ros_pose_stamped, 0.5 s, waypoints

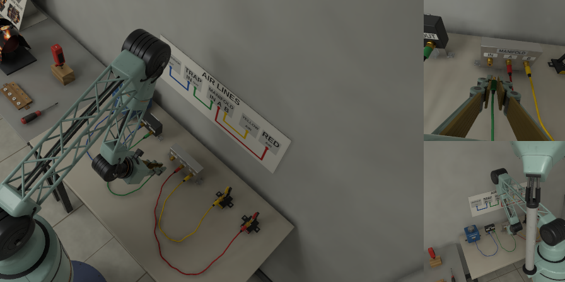R 656 21 896, 69 -12 -71, -12 -99 5, 13. Base. Camera 46 -584 2455, 48 29 -83, 68 -72 14
pose: {position: {x: 0.6564, y: 0.0207, z: 0.8956}, orientation: {x: 0.924, y: -0.046, z: 0.377, w: 0.045}}
gripper: {position: 0.0134}
base: {forward: 0.0000, left: 0.0000, turn_left: 0.000}

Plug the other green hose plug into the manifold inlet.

pose: {position: {x: 0.6836, y: 0.0289, z: 0.8897}, orientation: {x: 0.917, y: -0.001, z: 0.398, w: 0.003}}
gripper: {position: 0.0005}
base: {forward: 0.0000, left: -0.0003, turn_left: 0.000}
